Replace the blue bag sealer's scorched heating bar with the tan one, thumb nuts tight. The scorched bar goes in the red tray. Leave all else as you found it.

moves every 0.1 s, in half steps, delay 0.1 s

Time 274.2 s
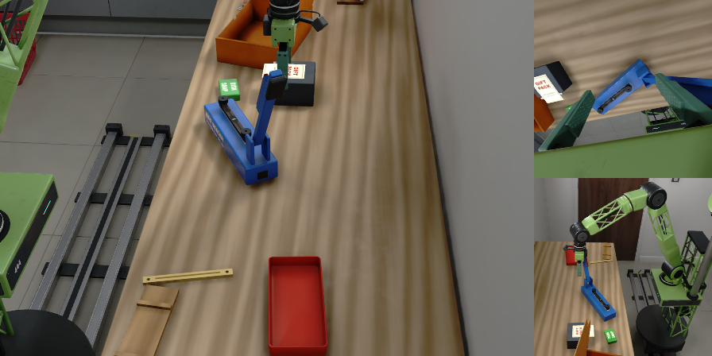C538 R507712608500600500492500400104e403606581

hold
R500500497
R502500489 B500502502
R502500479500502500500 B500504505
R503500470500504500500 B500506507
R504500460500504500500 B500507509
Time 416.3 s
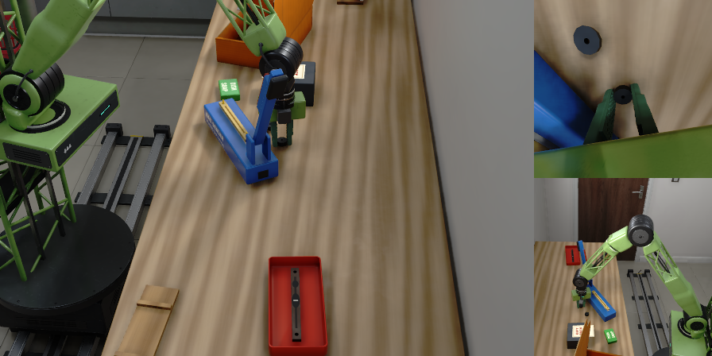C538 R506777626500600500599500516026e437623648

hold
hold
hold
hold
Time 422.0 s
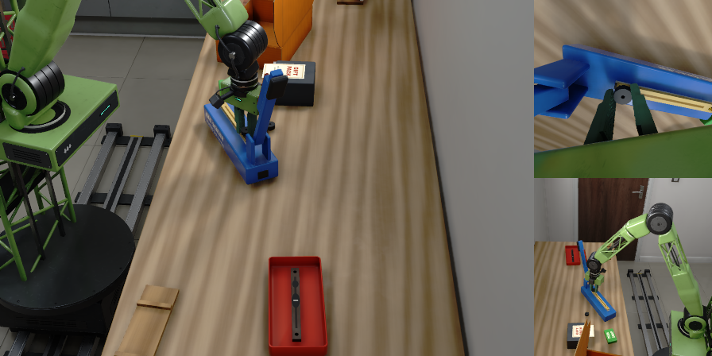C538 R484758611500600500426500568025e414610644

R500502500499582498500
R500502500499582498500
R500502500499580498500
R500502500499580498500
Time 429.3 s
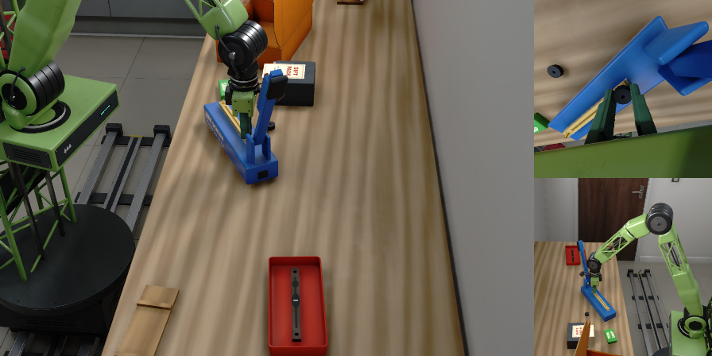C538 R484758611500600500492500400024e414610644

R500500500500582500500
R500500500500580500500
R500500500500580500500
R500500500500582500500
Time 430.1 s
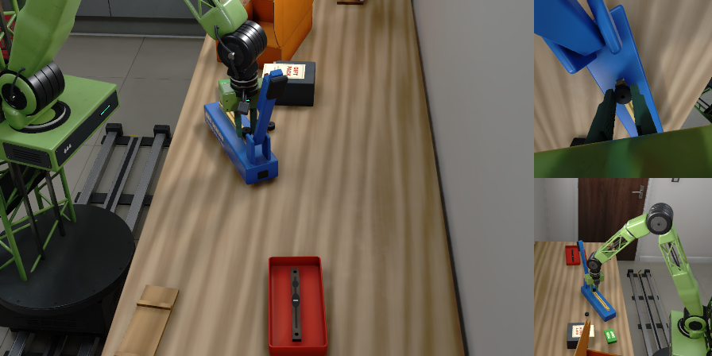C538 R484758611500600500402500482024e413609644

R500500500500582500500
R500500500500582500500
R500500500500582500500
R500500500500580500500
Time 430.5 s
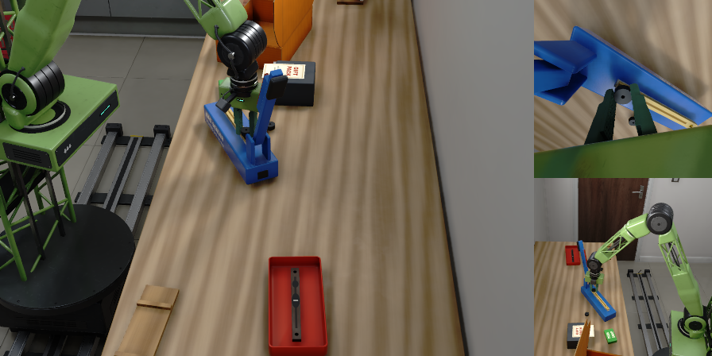C538 R484758611500600500409500542024e413609644

R500500500500580500500
R500500500500582500500
R500500500500582500500
R500500500500580500500
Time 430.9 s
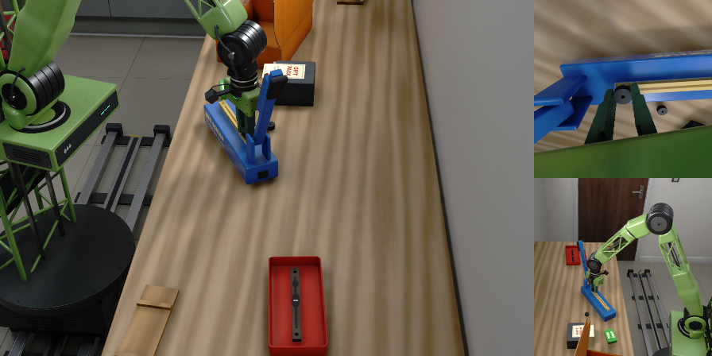C538 R484758611500600500451500587024e413609644

R500500500500580500500
R500500500500582500500
R500500500500564500500
R500500500500530500500
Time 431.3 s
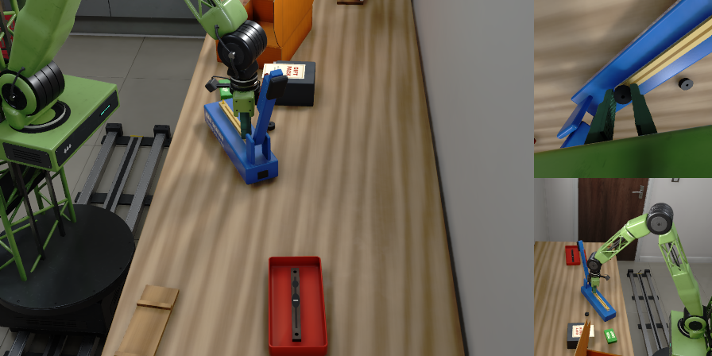C538 R484758611500600500510500599024e414609644

hold
hold
R500500500500500500510
hold
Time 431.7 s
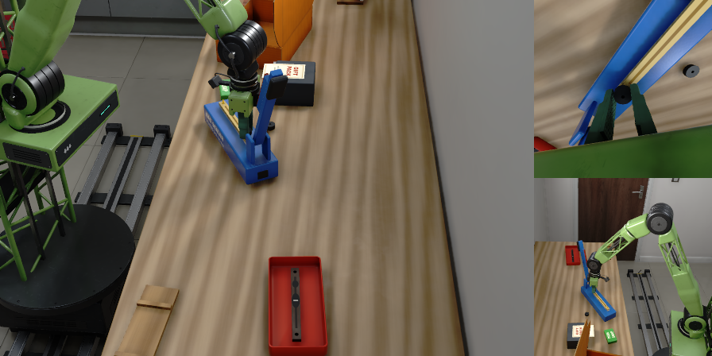C538 R484758611500600500523500597024e414609644

hold
hold
R500500500500494500500
R500500500500466500500
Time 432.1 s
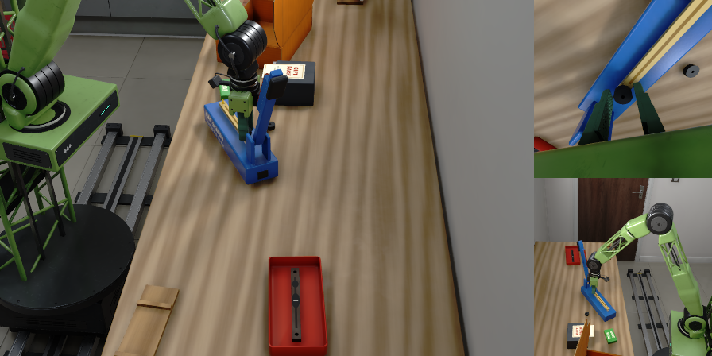C538 R484758611500600500524500597034e414609644

R500500500500436500500
R500500500500420500500
R500500500500418500500
R500500500500420500500
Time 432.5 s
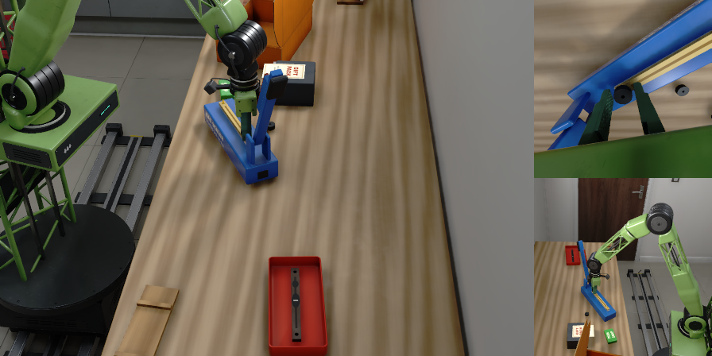C538 R484758611500600500483500598034e414609644

R500500500500420500500
R500500500500418500500
R500500500500418500500
R500500500500420500500
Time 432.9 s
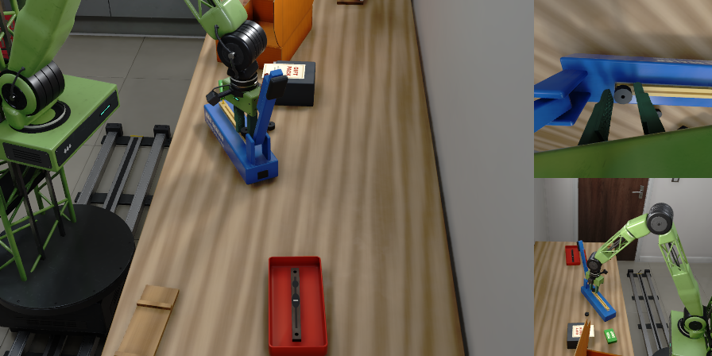C538 R484758611501600500429501570034e413609644

R500500500500420500500
R500500500500418500500
R500500500500418500500
R500500500500420500500
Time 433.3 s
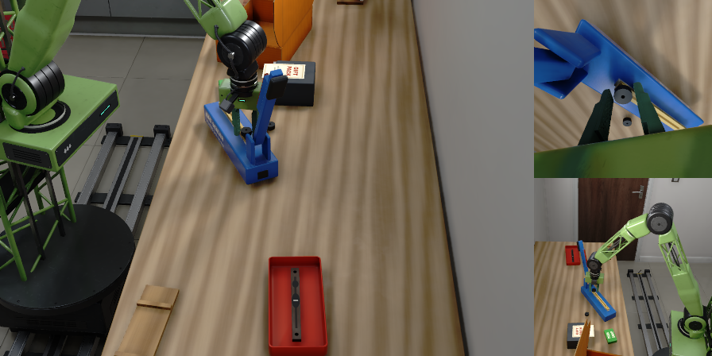C538 R484758611501600500401501516034e413609644

R500500500500420500500
R500500500500418500500
R500500500498418501500
R500500500498420501500
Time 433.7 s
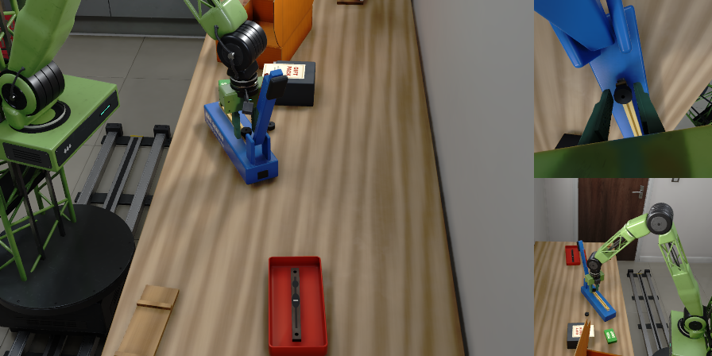C538 R484758611501600500410501455034e413609644

R500500500500420500500
R500500500500418500500
R500500500500418500500
R500500500500420500500
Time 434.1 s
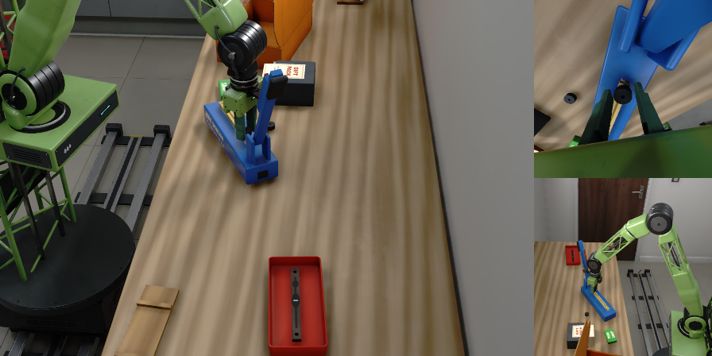C538 R484758611500600500453500412034e414609644

R500500500500420500500
R500500500500420500500
R500500500500418500500
R500500500500418500500
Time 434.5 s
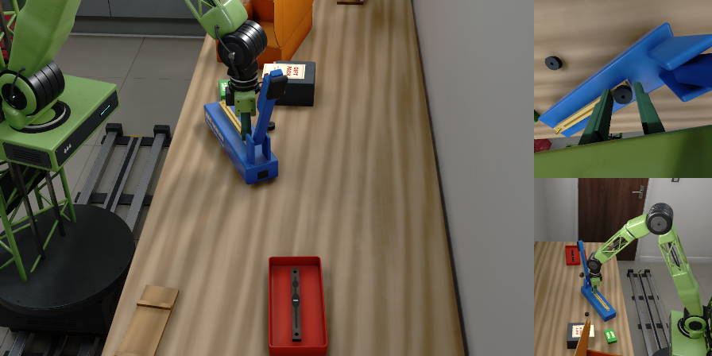C538 R484758611500600500512500401034e414609644

R500500500500420500500
R500500500500420500500
R500500500500418500500
R500500500500418500500
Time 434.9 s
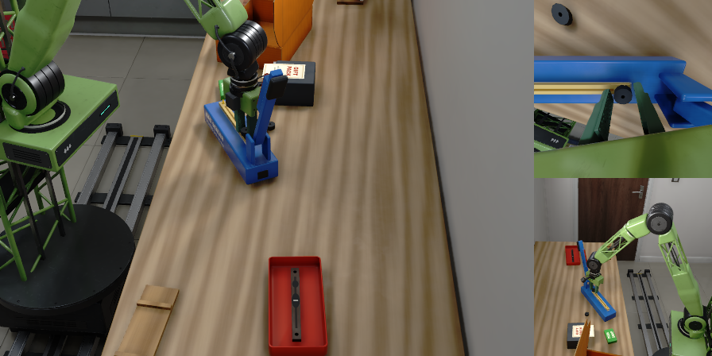C538 R484758611500600500568500426034e414609644

R500500500500420500500
R500500500500420500500
R500500500499418498500
R500500500499424498500
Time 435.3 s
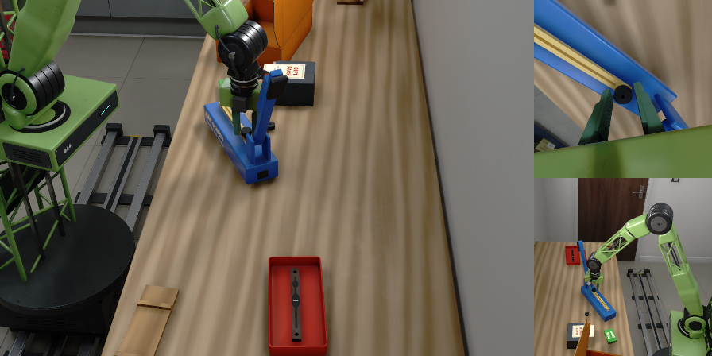C538 R484758611500600500598500479034e414610644

R500500500498454501500
hold
R500500500500498500500
R500500500502500499481
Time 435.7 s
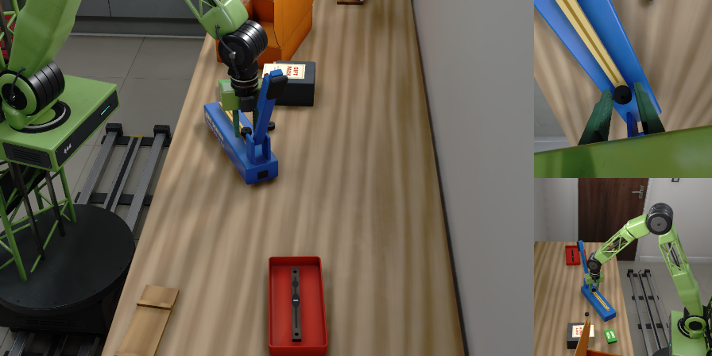C538 R484758611500600499599500516034e414609644

R500500500
hold
hold
hold
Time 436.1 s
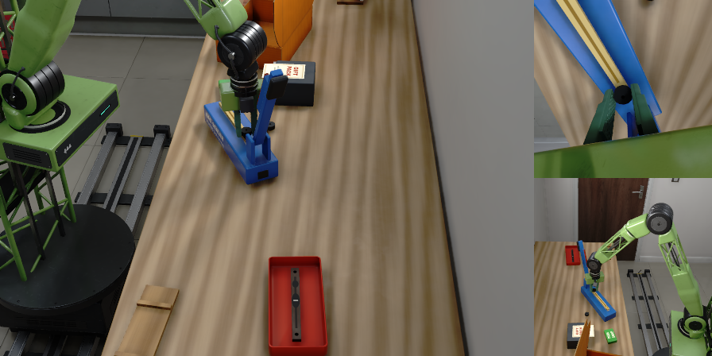C538 R484758611500600500599500516025e414609644

hold
R500498500500506500500
R500498500500534500500
R500498500500564500500
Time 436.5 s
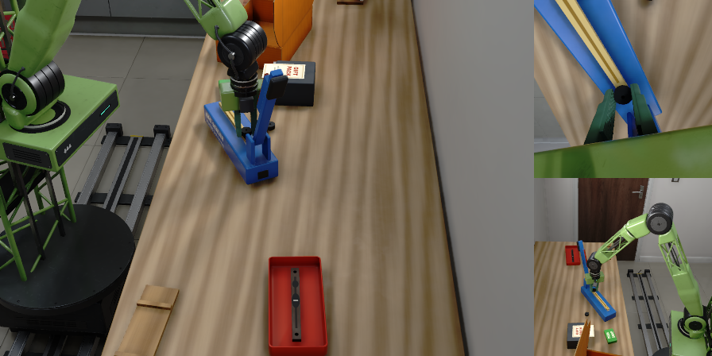C538 R484758611500600500599500514025e414609644

R500498500500578500500
R500498500500582500500
R500498500500582500500
R500498500500582500500
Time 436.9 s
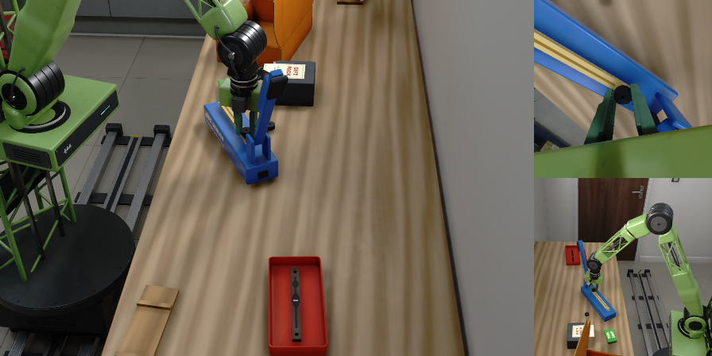C538 R484758611500600500592500460025e414609644

R500498500500582500500
R500498500500580500500
R500498500500580500500
R500498500500582500500
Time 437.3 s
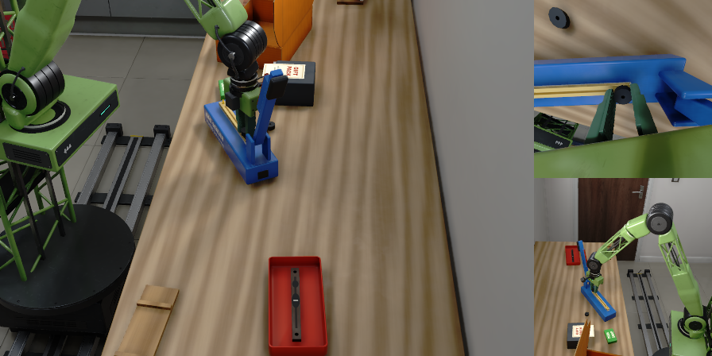C538 R484758611500600500552500415025e414609644

R500498500500582500500
R500498500500580500500
R500498500500580500500
R500498500502582499500
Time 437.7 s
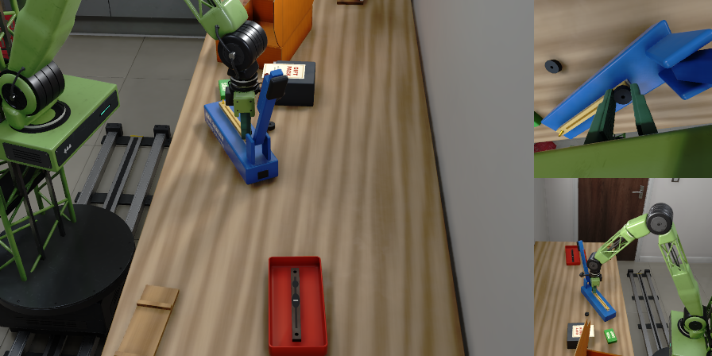C538 R484758611500600500493500400025e414609644

R500498500502582499500
R500498500502580499500
R500498500502580499500
R500498500502582499500
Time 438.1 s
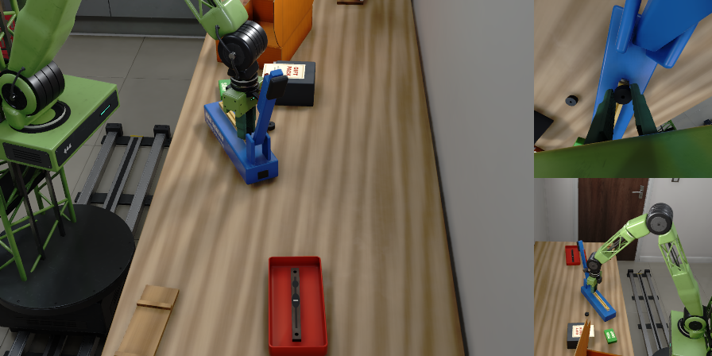C538 R484759611500600500436500423025e414610644

R500498500502582499500
R500498500502582499500
R500498500502582499500
R500498500502580499500
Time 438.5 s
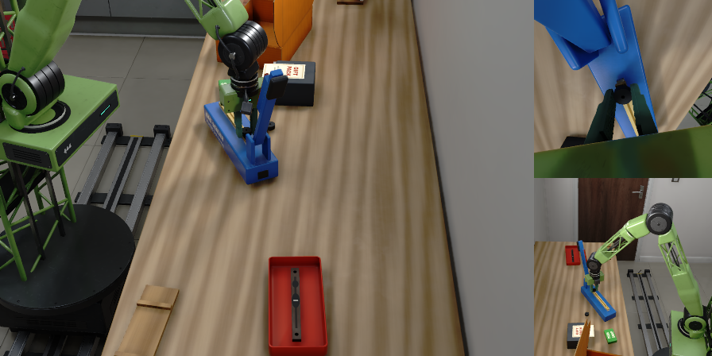C538 R484759611500600500403500474025e414610644

R500498500502580499500
R500498500500582497500
R500498500499582498500
R500498500499582498500
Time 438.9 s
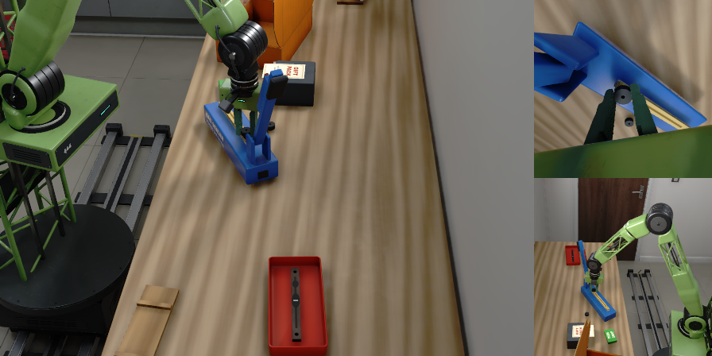C538 R484759611500600500406500535025e414610644

R500498500499580498500
R500498500499580498500
R500498500499582498500
R500498500499582498500
